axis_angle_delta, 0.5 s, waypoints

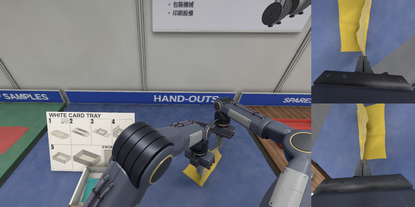R 520 -324 891, -28 -5 -96, 67 70 -23, 2. L 384 -194 894, -17 -17 -97, -67 -70 24, 1. Base. Camera 60 -2 1511, 80 0 -61, 0 -100 0

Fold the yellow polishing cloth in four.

right position: 1.5 1.4 -1.3; rotation: -0.87 0.49 -0.02 6.8; gripper: 0.0
left position: 1.6 1.6 -1.4; rotation: -0.72 0.69 -0.11 6.8; gripper: 0.0
base: 0.0 0.0 0.0
